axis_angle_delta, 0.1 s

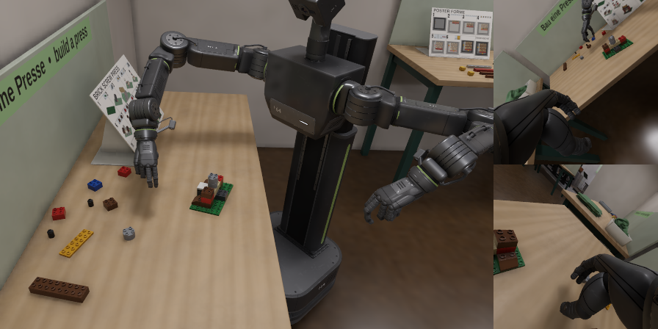R 578 -123 102, -2 1 -100, 54 84 0, 40, tips 13 13 105, 20 65 106, 5 65 105, -8 34 56, -18 33 50. L 310 440 202, 0 0 -100, -82 58 0, 40, tips 13 -13 104, 20 -65 105, 5 -65 105, -8 -34 55, -18 -33 50. Base. Camera 984 639 737, -60 -57 -56, -73 68 8

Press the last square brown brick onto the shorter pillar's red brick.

right position: 3.8 -3.2 -0.6; rotation: -0.03 -0.02 -1.00 20.5; gripper: 3.9; thumb: 0.0 -0.1 0.0; index: 0.0 0.0 0.0; middle: 0.0 0.0 0.0; ring: 0.0 0.0 0.0; little: 0.0 0.0 0.0
left position: 0.0 0.0 0.0; gripper: 4.0; thumb: 0.0 0.0 0.0; middle: 0.0 0.0 0.0; ring: 0.0 0.0 0.0; little: 0.0 0.0 -0.1
base: 0.0 0.0 0.0
